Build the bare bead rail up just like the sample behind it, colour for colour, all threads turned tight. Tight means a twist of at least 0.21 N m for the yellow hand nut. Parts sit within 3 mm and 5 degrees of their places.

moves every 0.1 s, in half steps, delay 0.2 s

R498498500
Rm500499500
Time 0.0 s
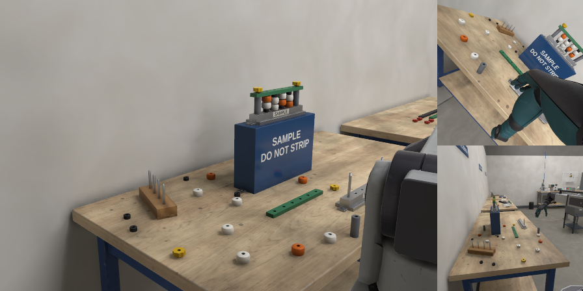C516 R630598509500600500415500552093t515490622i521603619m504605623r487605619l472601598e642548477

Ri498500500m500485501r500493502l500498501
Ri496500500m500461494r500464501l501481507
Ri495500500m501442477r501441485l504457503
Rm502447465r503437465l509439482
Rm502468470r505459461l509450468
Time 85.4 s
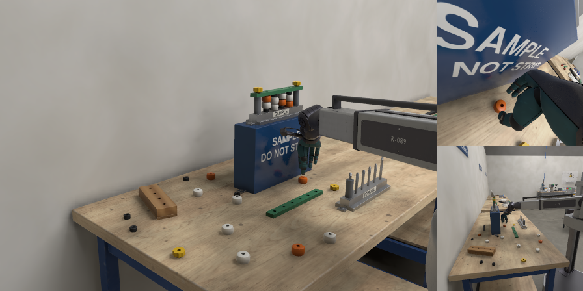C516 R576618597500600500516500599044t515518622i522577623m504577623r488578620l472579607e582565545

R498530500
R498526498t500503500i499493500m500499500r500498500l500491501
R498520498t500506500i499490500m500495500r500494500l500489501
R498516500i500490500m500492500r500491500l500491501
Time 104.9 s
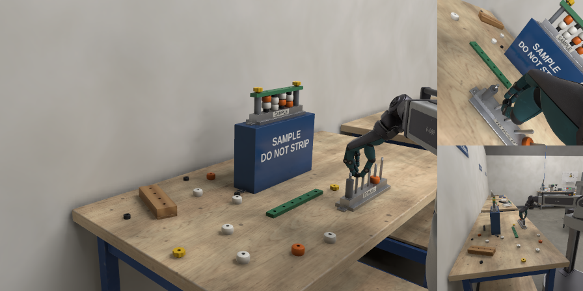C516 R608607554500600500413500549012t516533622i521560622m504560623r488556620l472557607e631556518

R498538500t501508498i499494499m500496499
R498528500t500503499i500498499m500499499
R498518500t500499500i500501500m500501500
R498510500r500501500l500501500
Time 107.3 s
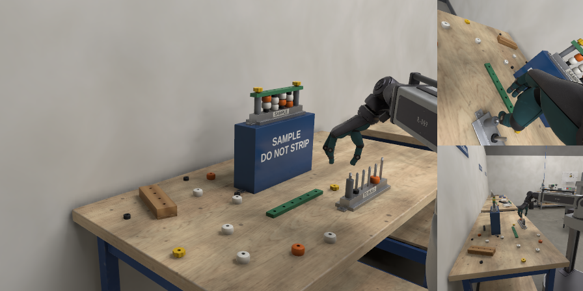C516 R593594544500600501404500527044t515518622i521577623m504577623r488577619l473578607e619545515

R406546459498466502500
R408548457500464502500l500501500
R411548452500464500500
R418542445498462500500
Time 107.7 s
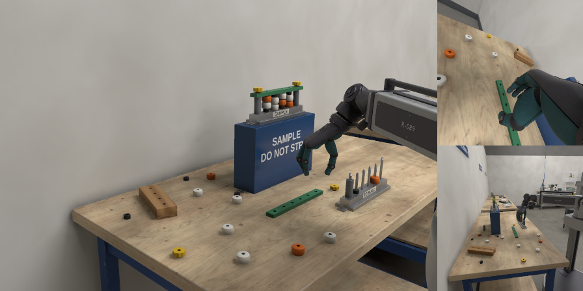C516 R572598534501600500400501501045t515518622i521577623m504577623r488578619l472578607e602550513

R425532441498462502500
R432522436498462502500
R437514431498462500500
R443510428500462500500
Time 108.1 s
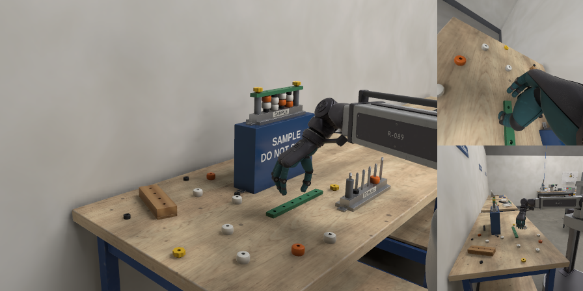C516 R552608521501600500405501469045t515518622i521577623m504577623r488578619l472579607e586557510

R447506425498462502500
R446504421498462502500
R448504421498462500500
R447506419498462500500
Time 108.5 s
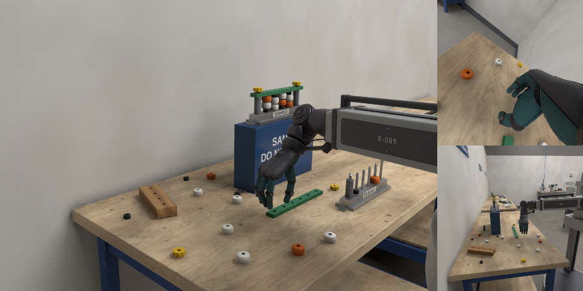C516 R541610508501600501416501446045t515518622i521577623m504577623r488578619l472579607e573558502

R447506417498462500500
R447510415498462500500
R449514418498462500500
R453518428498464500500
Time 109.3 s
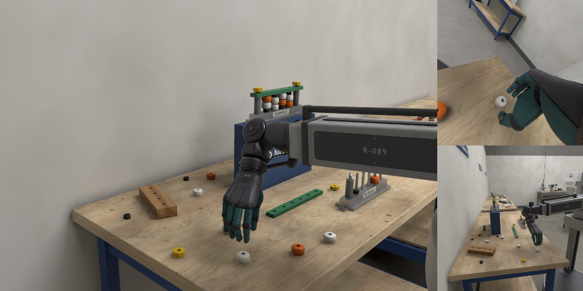C516 R519614471501600501461501408045t515518622i521577623m504577623r488578619l472579607e545562482

hold
R498500500
hold
R498502502
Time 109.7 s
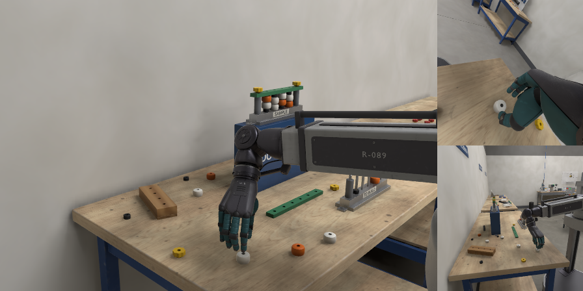C516 R517617468501600500467500406045t515518622i521577623m504577623r488578619l472579607e542564481

R498514502
R498526500
R498534500
R498536502t500502500i500498500m500498500r500498500
R498532502t500505500i500495500m500495500r500495500l500496501
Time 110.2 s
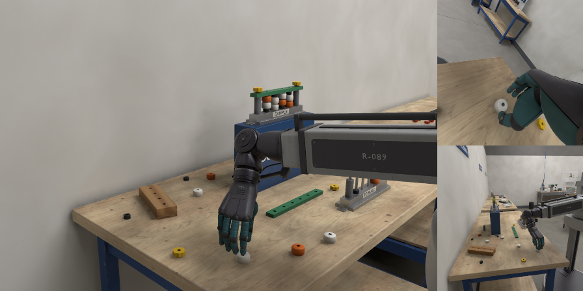C516 R517620468500600500466500406045t515518622i521577623m504577623r488578619l472579607e542566481

R498524500t500508500i500492500m500492500r500492500l500493501
R500512500t500510500i500490500m500495500r500495500l500495501
Rt500504500i500497500m500495500r500495500l500495500
Rt500503500i500497500m500496500r500496500
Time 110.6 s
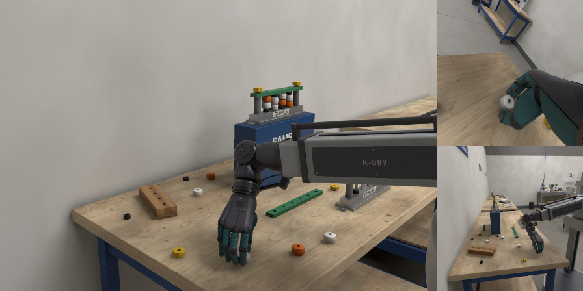C516 R517627468500600500466500406036t515522622i521573623m504573623r488573619l472576608e542572481

R498500502t500501499i499500500m500499500r500494500l500496500
Rt500506498i499497499m500500499r500496500l500495500
Rt501511497i500495499m500499499l500496500
Rm500498499
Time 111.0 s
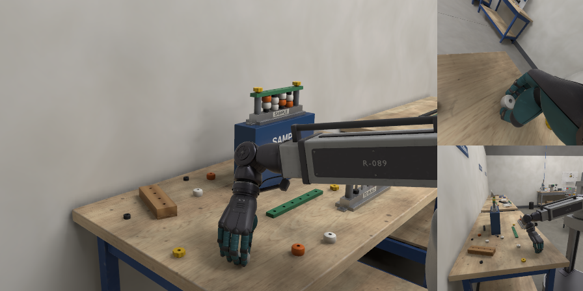C516 R517627468500600500466500406028t515526622i521569623m504568623r488567619l472570608e542572481

Ri500494499m500496499
Rt501509497i499493499r500499500l500499500
Rt501510497i499492499m500495499
hold
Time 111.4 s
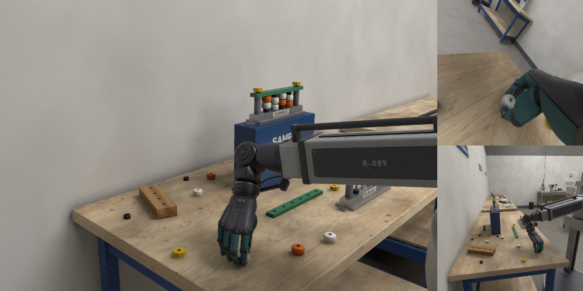C516 R517627468500600500466500406025t515529621i521569623m504569622r488565619l472566608e542572481

Rt500511497i500492499r500499500
Ri500491499m501495499l500499500
R500502502t501512497r500499500
Rt501513496i500491498r500499500l500499500
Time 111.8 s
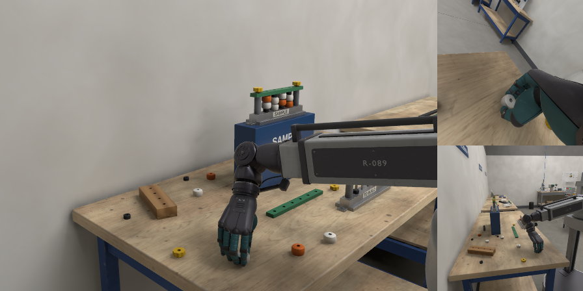C516 R517627468500600500466500406025t516529621i521568623m503568623r488564619l472566608e542572481

Rt501512497
hold
Rt501511497i499493499
R498494502
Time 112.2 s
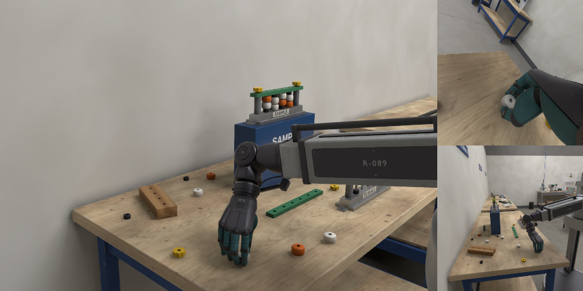C516 R517627468500600500466500406025t515528621i522568623m504568623r488563619l472565608e542572481

R500484502
R506478509500506500500
R515476524500514500500t501510498m500496499
R527474546500524500500t501509498i500494499
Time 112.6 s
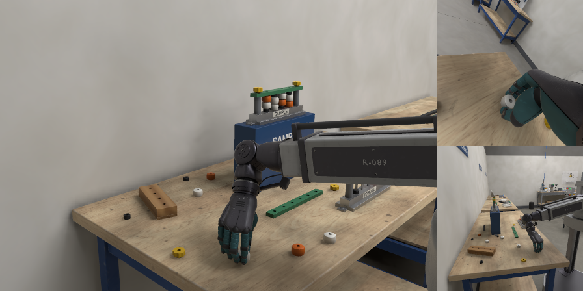C516 R517626469500600500466500406025t515528622i521568623m504568623r488563619l472565608e542571481

R542474567500532500500t501508498
R552476579500534500500t501507498i500495499m500497499
R557478583502534500500t501506498i499496499
R559480584502536500500t501505498
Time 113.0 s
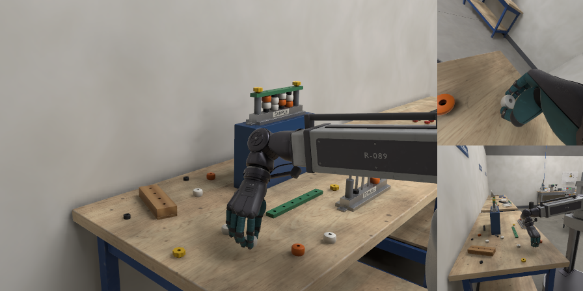C516 R523620478500600500451500413025t515528622i521568623m504568623r488563619l472565608e551566487

R559480582500536500500m500498499
R561480580500536498500t501509498i500495499m500497499
R560480578502536498500t501513497i500493499m500496499
R559480574502536498500t501516496i500491499
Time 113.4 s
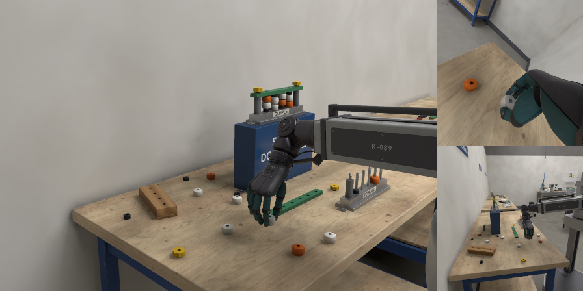C516 R536615496499600500429499429026t516527622i521568623m504568623r488563619l472565608e568562498

R559478570502536500500i500491498
R558478566502534500500t500513496m501494498r500499500l500499500
R559476562502534498500t500509498i499492499m501495499
R561474559500536498500t500507498i499494499m501496499
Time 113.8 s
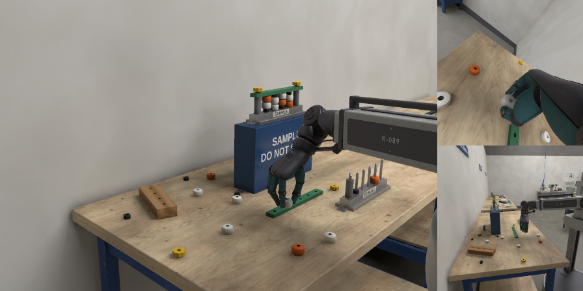C516 R550610512499600500413499451024t516529622i521568623m503568623r488563619l472565608e583559506

R561474559500536498500t500506498i499494499
R560474557502536498500t500505499i500495499m500497499
R562472555502536500500t500504499i500496499
R566472554502536500500i500497499m500498499
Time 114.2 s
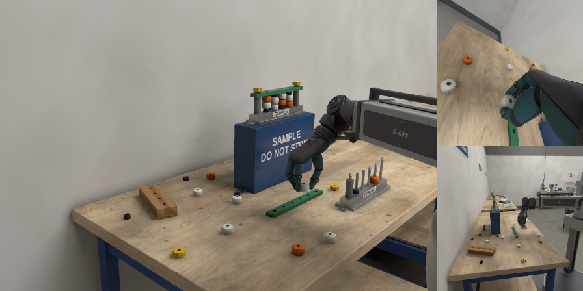C516 R562605524499600499404499473025t515528622i521568623m504568623r488562619l472564608e596554512

R570474554500536498500
R574474553500536498500
R580476554502536498500t501509498i499495500m500497500
R583480551502536498500t501511497i499494499m500496499
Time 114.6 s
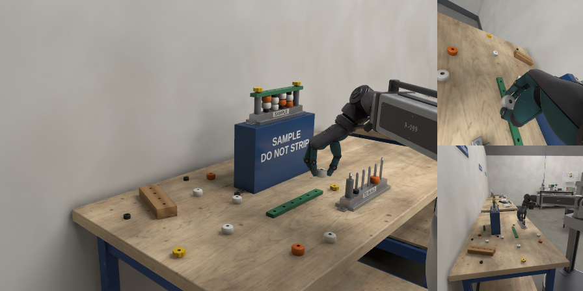C516 R576599536499600500400499500026t515527622i521567623m504568623r488562619l472564608e609549515

R585482550500536500500t501512497i499493499
R581490547500534500500t501509498i500494499m500497499
R574498543502530498500t501506498i500496499
R553506530502524498500t501505498m501498499
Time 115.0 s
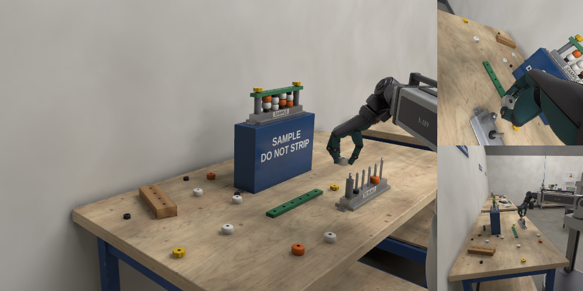C516 R597594549499600500405499531025t515528622i521567623m504568623r488562619l472564608e624545519

R530512517500516498500t500504499i500497499
R509510506500510498500
R500504502t501509498i500495499m500497499
Rt501514496i499493499m500496499
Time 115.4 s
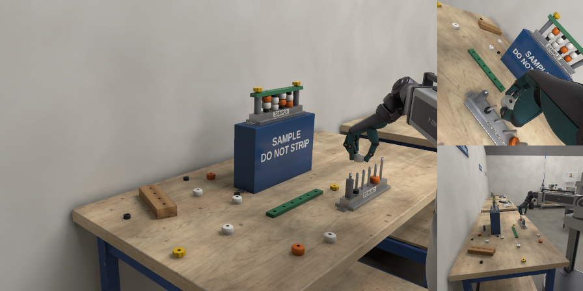C516 R609595555499600499412500548026t515527622i521568623m504568623r488562619l472564608e633546521

Rt501514496i499492499
hold
Rt501511497m500495499
Rt501509498i500493499m500496499
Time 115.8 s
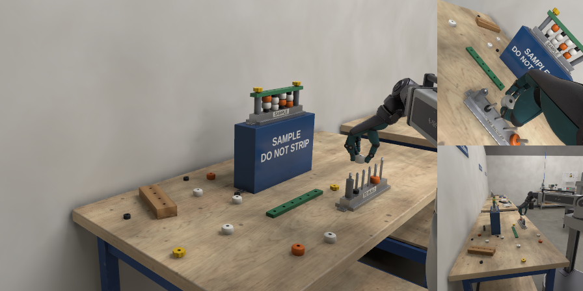C516 R610595556500600500413500549025t515528622i521568623m504568623r488562619l472564608e633546520

R496500499t501508498i500494499m500497499
Rt500506498i500495499
Rt500505499i499496499
Rt500504499i499497499m500498499
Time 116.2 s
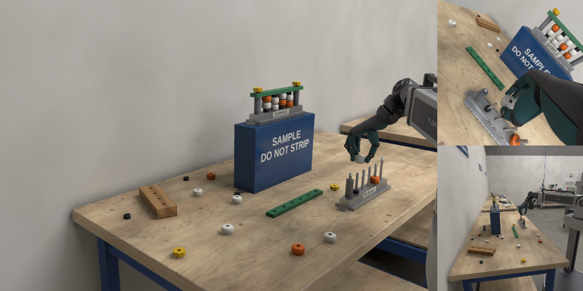C516 R610595556500600500413500549025t515528622i521567623m504568623r488562619l472564608e633546520

hold
R498502498t501508498i500496499
R494514489t501510497i500495499m501497499
R490528480t501512497i500493499
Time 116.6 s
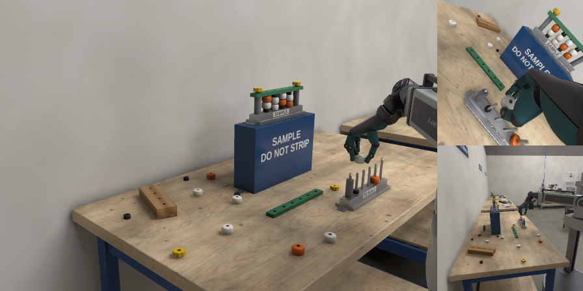C516 R609595555500600500413500549026t515527622i521568623m503568623r488562619l472564608e633546520

R491528485t501512496m501496499
R495522495t501513496i499492499
R497516505t501512497
R495514507t501510498m500495499
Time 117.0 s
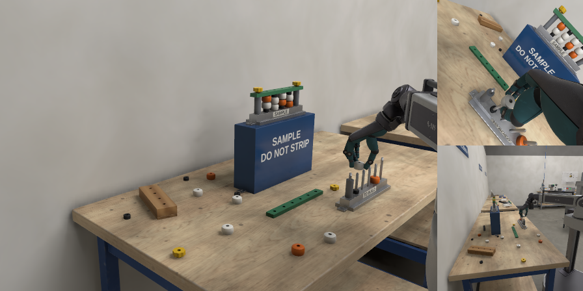C516 R608600553500600500413500549025t515528622i522568623m504568623r488562619l472564608e632550517

R495512505t501509498i500493499
R498508500t500508498i500494499m500497499
Rt500506498i500496499
Rt500505498m500498499
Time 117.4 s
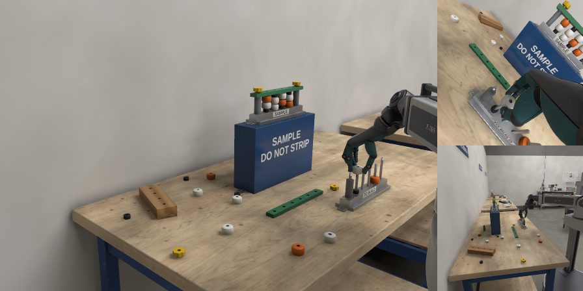C516 R608603553500600500413500549025t515528622i521567623m504568623r488562619l472564608e631553518

Rt500504499i499497499
hold
R498500498t501510497i499495499m500497499
R498510498t501513496i500493499
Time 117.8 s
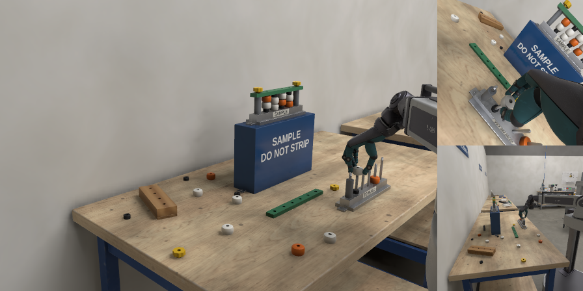C516 R608604553500600500413500549026t515527622i522567623m504568623r488562619l472564608e631553518

R498520500t501513496m501496499
R498532502i500492499
R498542500
R498538500t501511498
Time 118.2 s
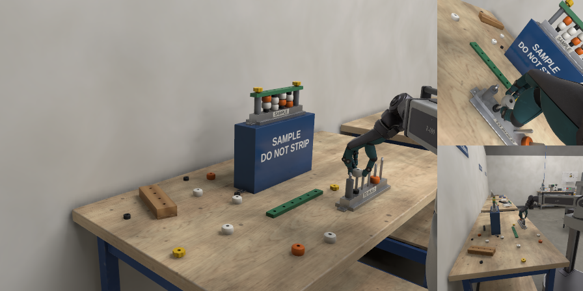C516 R608606553500600500413500549025t515528622i521568623m503568623r488562619l472564608e631555518

R498530500t501508498i499495499m500497499
R498522500t500503500i500498500m500499500
R498514498t500500499i500501500m500501500
R498506500t500499500r500501500l500501500
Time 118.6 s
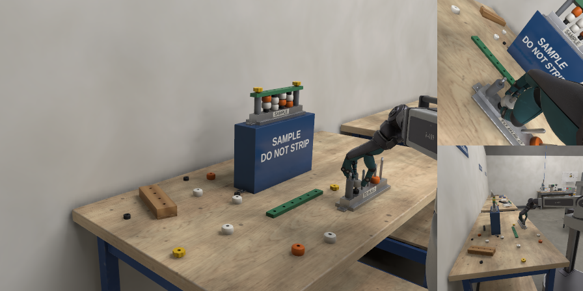C516 R608614553500600500413500549025t515528622i522567623m504568623r488562619l472564608e631562518

R498502500i500501500m500501500r500502500l500502500
Rt500499500i500501500m500501500
Rt500497500i500503500m500503500r500504500l500504500
Rt500494500i500507500m500507500r500509500l500508500
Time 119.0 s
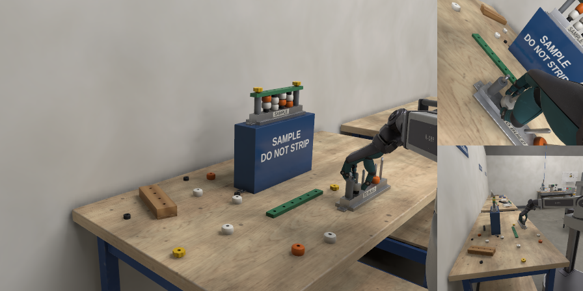C516 R608616553500600500413500549028t515526622i522569623m504569623r488562619l472564608e631563518

Ri500506500m500505500r500509500l501509500
Ri499503500r500509500
Rl500505500
hold
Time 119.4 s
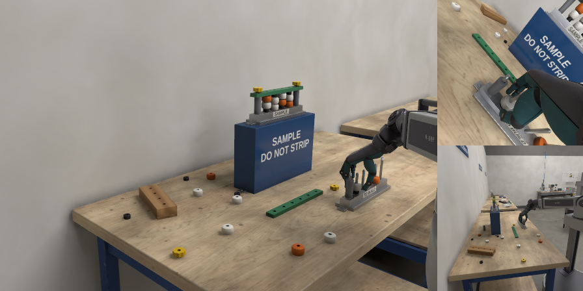C516 R608616553500600500413500549038t515522622i522575623m504575623r488570619l472572608e631563518

R498496500l500502500
R498486500
R498472500l500501500
R498454500
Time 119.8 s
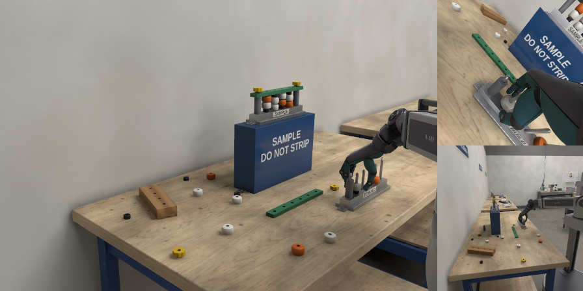C516 R608616553500600500413500549040t515520622i521575623m504575623r488575619l472576607e631563518

R495440497500498500500
R488434490500492500500t500498500i500502500m500502500r500502500l500502500
R474434481500486500500
R451438469500478500500
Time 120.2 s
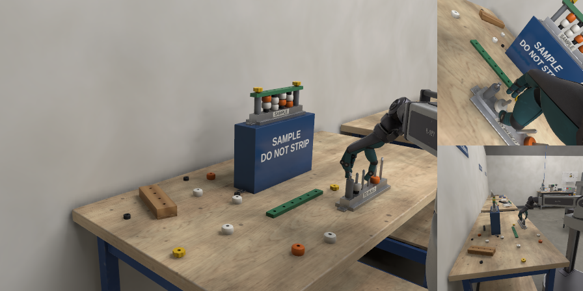C516 R608607553500600500413500549040t515520622i521575623m504575623r488575619l472577607e631555518

R429448461500472500500
R415466460500472500500
R405486464498474500500
R400504471498478502500
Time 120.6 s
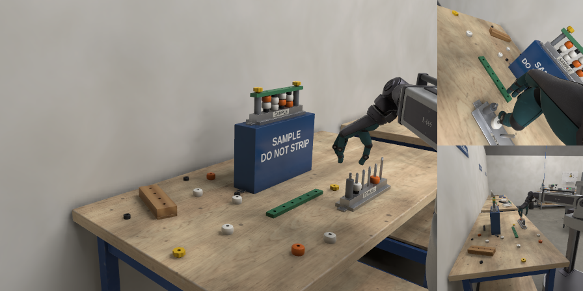C516 R598593547500600501406500535044t515518622i521577623m504577623r488577619l472579607e624544515

R400520477498482502500
R400530479500484500500
R400534477500486500500
R403534472498488502500
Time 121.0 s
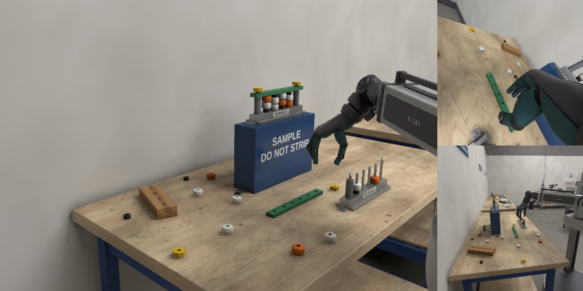C516 R577593540500600500402500518044t515518622i521577623m504577623r488577619l472579607e608544513

R404532466500490502500
R406530459500490502500
R407528453500490502500
R409526451500490502500
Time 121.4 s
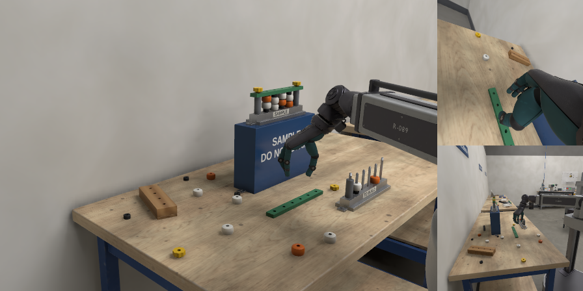C516 R559599534501600500400501509044t515518622i521577623m504577623r488577619l472579607e591550511

R410524446498492502500
R412522446498492502500
R414524444500492502500
R414526446500492500500
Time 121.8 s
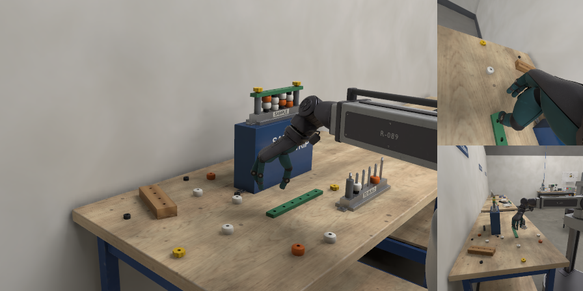C516 R537605522501600500400501501044t515518622i521577623m504577623r488577619l472579607e576554503

R416528447500492500500
R423532450500494502500
R435532458498494502500
R459528476498494502500
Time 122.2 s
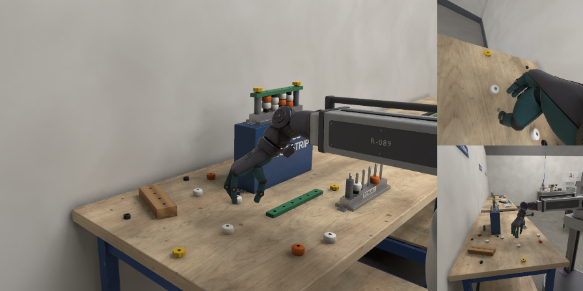C516 R518610510501600500400501495044t515518622i521577623m504577623r488577619l472579607e561558495

R479524488
R491514496
hold
hold
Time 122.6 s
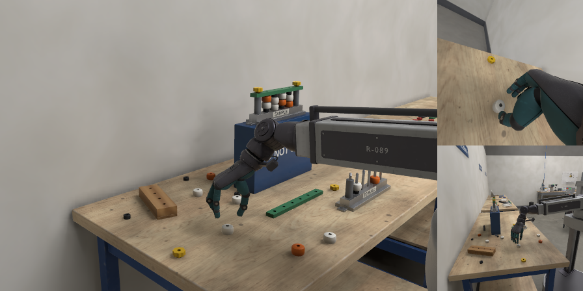C516 R509617503500600500400500491044t515518622i521577623m504577623r488577619l472579607e553563491

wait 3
R500502502
hold
R500500502
hold
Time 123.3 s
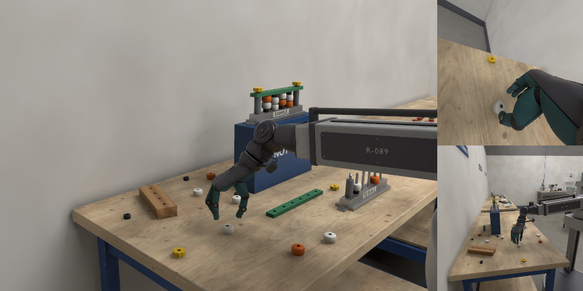C516 R508617503500600500400500491044t515518622i521577623m504577623r488577619l472579607e553564491

hold
R498514502
R498528502
R500536500
R500536500t500503500i500492500m500497500r500499500l500498500
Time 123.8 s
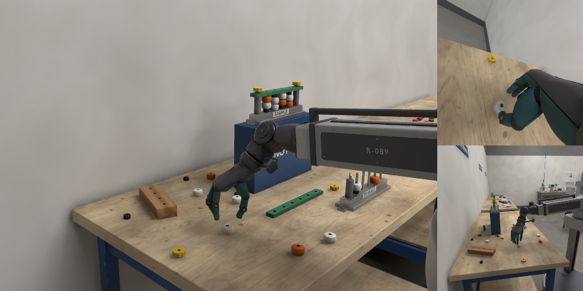C516 R509617503500600500400500491044t515518622i521577623m504577623r488577619l472579607e553565492

R498532502t500506500i500489500m500494500r500495500l500495501
R498524502r500492500l500494501
Rt500505500m500494500r500495500l500493501
R500504500t500504500m500494500r500495500
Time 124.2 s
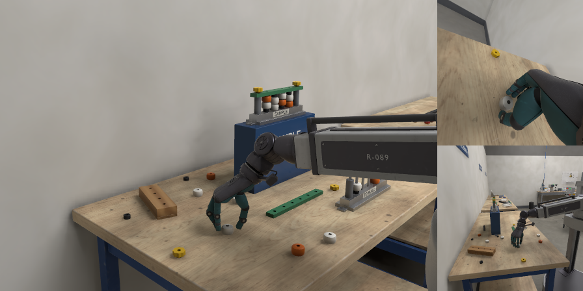C516 R509626503500600500400500491038t515521622i521571624m504575623r488576619l472577607e553571492

Rt500502499i500495499m500498499r500494500l500495500
Rt501507498i500492499m500499499r500491500l500494500
Rt501508498i500491499m500500499l500494500
Rt501510498m500498500l500495500
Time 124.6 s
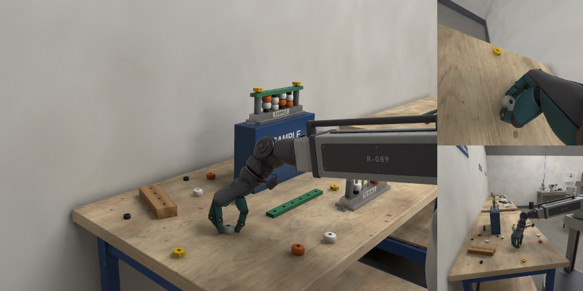C516 R509627503500600500400500491028t515524622i521567623m504568623r488568619l472570608e553572492

Rt501510498i500492499m500498500r500498500l500496500
Rt502511497i499492498r500498500
hold
hold
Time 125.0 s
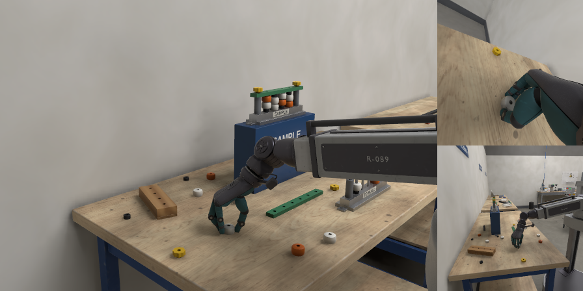C516 R509627503500600500400500491026t514525622i521564623m504567623r488561619l472563608e553572492

R498488500t502509498
R503476504
R522470518500504500500
R545470534500508500500
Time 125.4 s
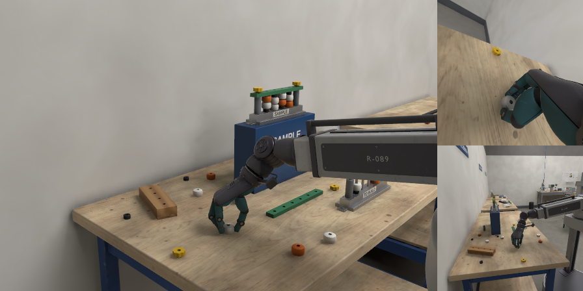C516 R509626503500600500400500491026t515526622i521565623m504567623r488560619l472562608e553571492

R565470548500508500500
R578472556500508498500t502510497i500491498m500498499
R585472559500510498500t503511497i500490498
R585472559500512500500t503512497
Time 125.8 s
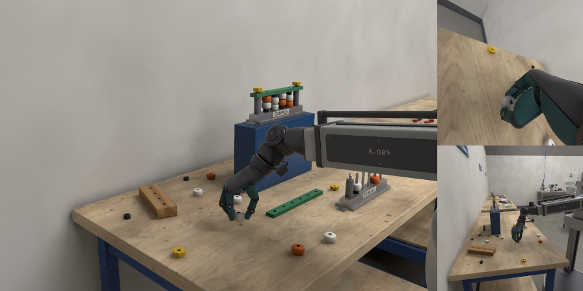C516 R518620510499600500400499495026t515525622i521565623m504567623r488560619l472562608e561566496

R585474559500512500500
R587474558502512498500i499489498
R588474556502512498500
R588474552500512498500
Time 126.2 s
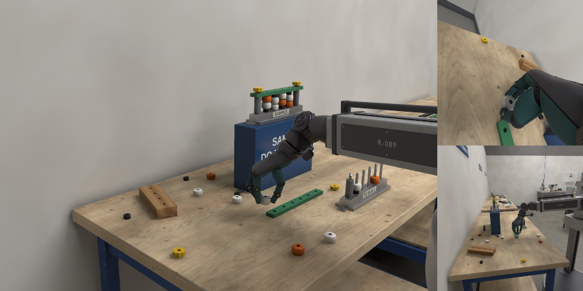C516 R537613523499600500400499504025t515526622i522565623m504567622r488560619l472562608e577561503

R591472549500514498500t501511497i499491498
R591470547500516498500t501510497m500499500
R592468545500516498500i499492499
R592468543500516498500t502510498
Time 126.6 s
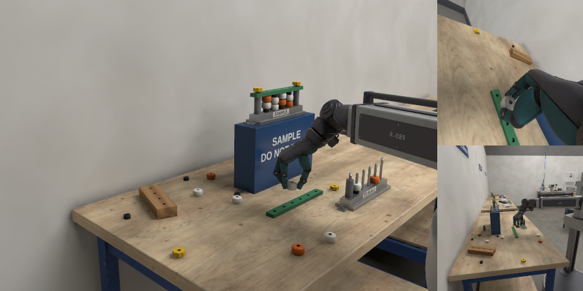C516 R557607534499600500401499513025t515525622i521564623m504566622r488560619l472562608e593556510

R592468541500516498500
R594470543502516498500m501500500
R592472543502516498500t502510498i500493499
R592474545500516498500t502509498
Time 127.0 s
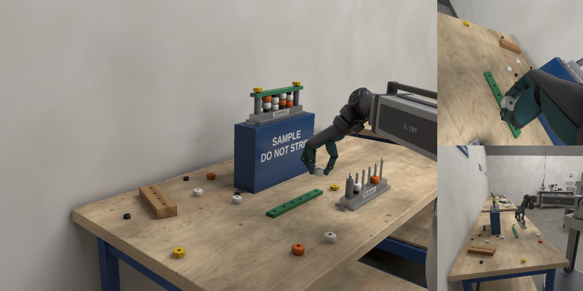C516 R578600544499600500403499526026t515525622i521564623m504566622r488560619l472562608e609550515

R593480547500518498500
R591484549500518498500t502508498i500494499m499500500
R585490549500516498500
R574498543500514498500
